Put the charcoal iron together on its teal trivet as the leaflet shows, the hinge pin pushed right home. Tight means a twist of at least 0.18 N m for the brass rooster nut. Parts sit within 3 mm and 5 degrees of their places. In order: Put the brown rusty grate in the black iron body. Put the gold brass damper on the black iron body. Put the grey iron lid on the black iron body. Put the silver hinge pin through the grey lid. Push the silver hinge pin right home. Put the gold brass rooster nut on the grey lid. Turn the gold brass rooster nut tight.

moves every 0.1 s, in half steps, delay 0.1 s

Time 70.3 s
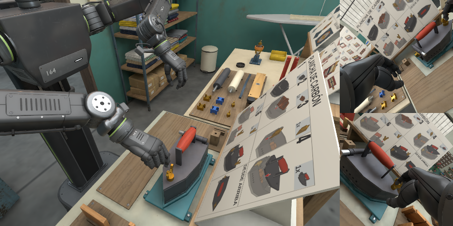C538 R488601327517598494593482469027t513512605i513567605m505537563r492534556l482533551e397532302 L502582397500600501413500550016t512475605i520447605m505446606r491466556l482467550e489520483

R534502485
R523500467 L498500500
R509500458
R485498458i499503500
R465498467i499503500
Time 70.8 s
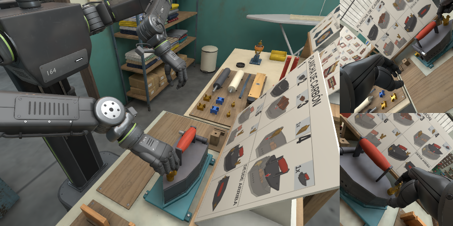C538 R493602321517598494593482469027t513512605i513566605m505537563r492534556l482533551e399532303 L503582397500600501413500550016t512475605i520447605m505446606r491466556l482467550e489520483

R454498489i499502500
R454498511i499499500
R469498533i499497500
R487498544i500495500
R511498544i500494500e534494515
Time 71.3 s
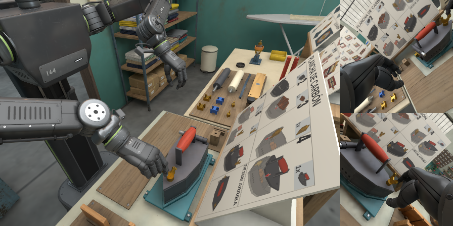C538 R486602322517598494593482468029t513512605i511571605m505537563r492534556l482533551e394533301 L502582397500600501413500550016t512475605i520447605m505446606r491466556l482467550e489520483

R531498533i501494500e543494519
R542498513i502496500
R542498491
R527500469
R507500456i500504501
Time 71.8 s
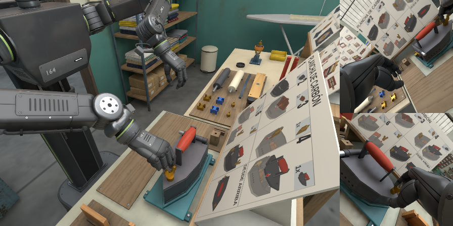C538 R493601325517598494593482469024t513512605i513561605m505537562r492534556l482533551e401532304 L502582398500600501413500550016t512475605i520447605m505446606r491466556l482467550e489520483

R483500458i500505501
R463498469i499506500
R454498491
R454498513i498500499
R471498533i499497500
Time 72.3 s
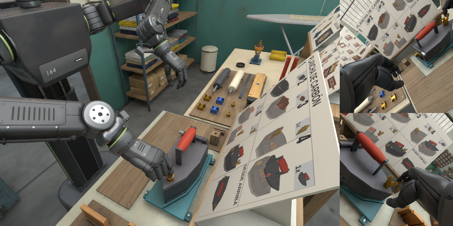C538 R487601320517598494593482468029t513512605i513572605m505537562r492534556l482533551e394532301 L502582397500600501413500550016t512475605i520447605m505446606r491466556l482467550e489520483

R491498546i500495500 L498498502
R515498544i501493500
R533500533
R542500509i502497500
R542500487
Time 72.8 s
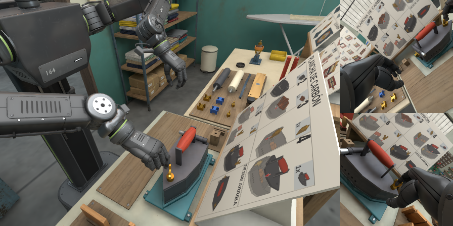C538 R489601326517598494593482468025t513512605i512563605m505537562r492534556l482533551e398533302 L502582397500600501413500550016t512475605i520447605m505446606r491466556l482467550e489520483

R525498467
R505498456i500504501e494490498
R479498459i499505501e474490489
R461498469i498506501
R454498493i498503500
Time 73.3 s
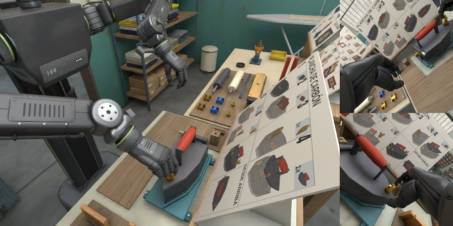C538 R492601320517598494593482469027t513512605i514567606m505537562r492534556l482533551e399532303 L503582397500600501413500550016t512475605i520447605m505446606r491466556l482467550e489520483

R456500517
R473500537i499497499
R491500546i500495499
R517498542i501493500
R533498531i502494500
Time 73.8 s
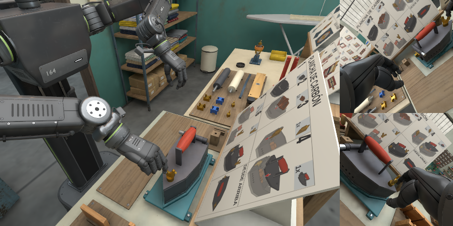C538 R487602325517598494593482468027t513512605i511568605m505537562r492534556l482533551e396533302 L502582397500600501413500550016t512475605i520447605m505446606r491466556l482467550e489520483

R540498513
R536498497
R526500485
R515500482i500505501
R508500486i500507501
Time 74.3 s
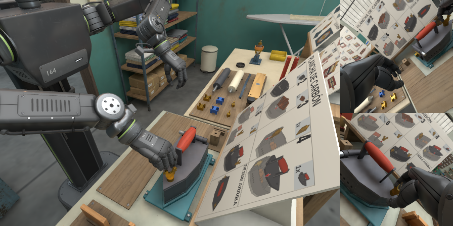C538 R493601326517598494593482469024t513512605i513560605m505537562r492534556l482533551e401533304 L502582397500600501413500550016t512475605i520447605m505446606r491466556l482467550e489520483

Ri499509501
Ri498510500
Ri498511500
Ri497512500
Ri497513500
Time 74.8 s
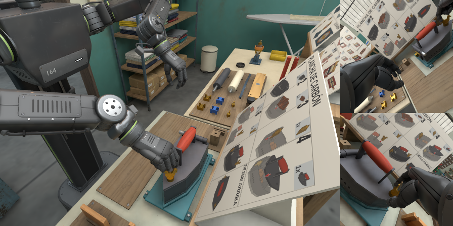C538 R494601325517598494593482469024t513512605i514562605m505537562r492534556l482533551e402533304 L502582398500600501413500550016t512475605i520447605m505446606r491466556l482467550e489520483

Ri497513500
Ri497512500
Ri496511500
Ri496510499
R500498490i496509499
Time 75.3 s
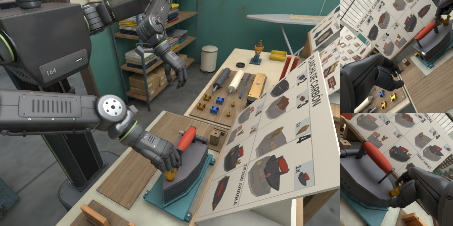C538 R494601325517598494593482469027t513512605i513567606m505537562r492534556l482533551e402533304 L502582398500600501413500550016t512475605i520447605m505446606r491466556l482467550e489520483

R500498486
R500498484
R499498482
R497498480
R495498478
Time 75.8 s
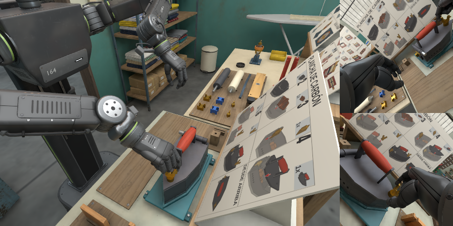C538 R495601324517598494594482470027t513512605i513567605m505537562r492534556l482533551e401533304 L502582398500600500413500550016t512475605i520447605m505446606r491466556l482467550e489520483

Ri496508499
Ri495508499
hold
Ri494508499
hold
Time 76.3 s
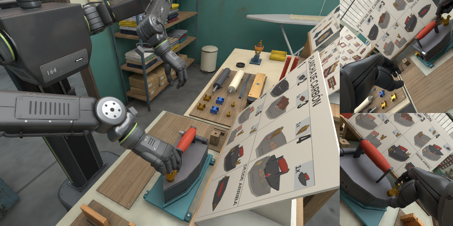C538 R495601323517598494594482470027t513512605i514567605m505537562r492534556l482533551e401533304 L503582398500600500413500550016t512475605i520447605m505446606r491466556l482467550e489520483

hold
R496498494i493507499
R498496506
R496482510
R494462510
R486436506500504502500i496504499
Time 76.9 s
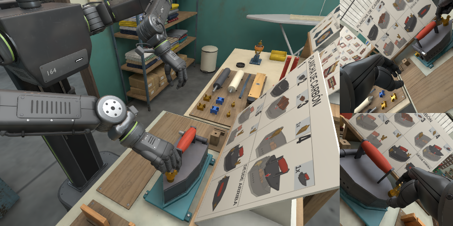C538 R495601324517598494594482469028t513512605i511569605m505537562r492534556l482533551e401532304 L503582397500600501413500550016t512475605i520447605m505446606r491466556l482467550e489520483

R476420505502506504500i500496500
R448420497504512510500i502493500e458442491
R414432488506516514500
R383452481509518518500
R367468478509518518500
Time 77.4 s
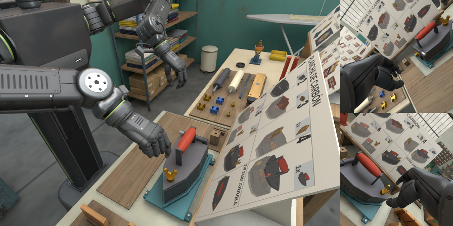C538 R486586324512599495592487463028t513512605i512568605m505537562r492534556l482533551e394523302 L503582397500600501413500550016t512475605i520447605m505446606r491466556l482467550e489520483

R373476480506516516500i501499500
R387478483504512514500
R422484490504508512500
R458490495
hold
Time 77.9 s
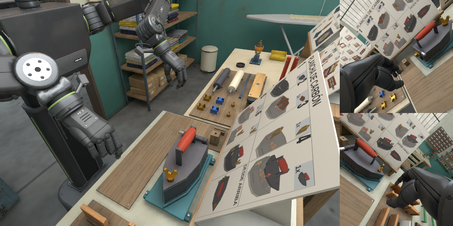C538 R461580320502600499588498453027t513512605i513567605m505537562r492534556l482533551e372521298 L502582397500600501413500550016t512475605i520447605m505446606r491466556l482467550e489520483

hold
R498500502
hold
hold
hold
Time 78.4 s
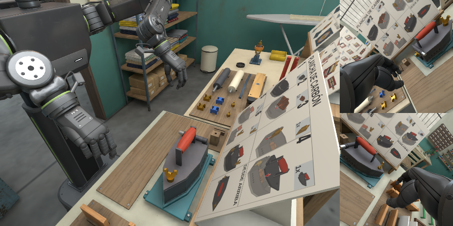C538 R459580320500600500588500452027t513512605i513567605m505537562r492534556l482533551e371521298 L502582397500600501413500550016t512475605i520447605m505446606r491466556l482467550e489520483

hold
hold
hold
hold
hold
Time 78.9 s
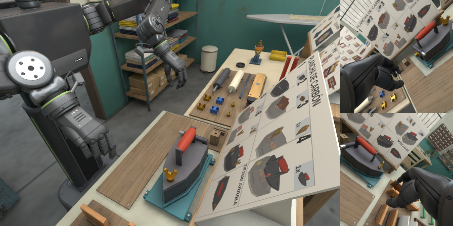C538 R459580320500600500588500452027t513512605i513567605m505537562r492534556l482533551e371521298 L502582397500600501413500550016t512475605i520447605m505446606r491466556l482467550e489520483

hold
hold
hold
hold
hold
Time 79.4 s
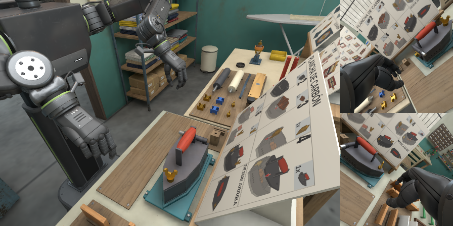C538 R459580320500600500588500452027t513512605i513567605m505537562r492534556l482533551e371521298 L502582397500600501413500550016t512475605i520447605m505446606r491466556l482467550e489520483

done
